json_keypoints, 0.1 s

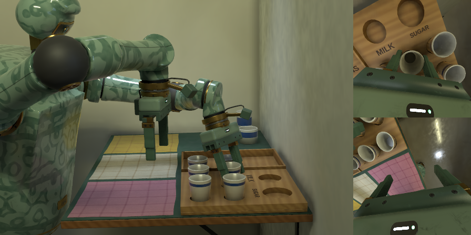R 457 -106 167, 0 0 -100, 0 -100 0, 110. L 611 51 61, 31 -16 -94, -47 -88 -1, 53. Base. Camera 734 -1165 467, -21 96 -21, 98 20 -4
{"right": {"points": [457.4, -105.6, 287.4, 457.1, -40.7, 167.4, 457.2, -170.7, 167.4]}, "left": {"points": [573.3, 69.8, 173.2, 593.2, 18.9, 60.3, 627.9, 83.3, 61.1]}, "base": [0.0, 0.0, 0.000]}

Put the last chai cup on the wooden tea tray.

{"right": {"points": [457.1, -105.6, 287.4, 457.0, -40.6, 167.4, 457.0, -170.6, 167.4]}, "left": {"points": [573.7, 69.8, 171.1, 594.0, 20.0, 58.2, 627.6, 82.3, 58.9]}}
